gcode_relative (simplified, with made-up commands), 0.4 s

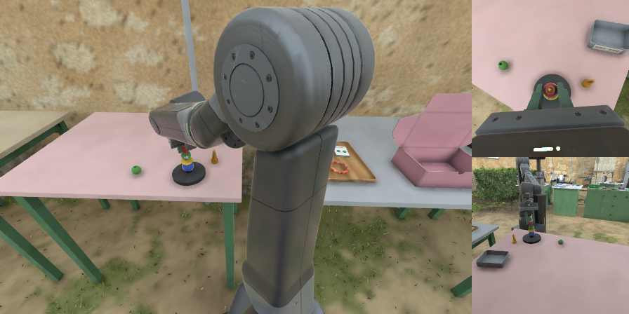R 378 424 121, 33 45 -83, 80 -59 0, 27. Base. Camera -90 36 510, 74 31 -59, 39 -92 0

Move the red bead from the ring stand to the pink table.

G91 G1 X0.6 Y-0.8 Z44.7 A0.0 B0.0 C0.0 S22.5
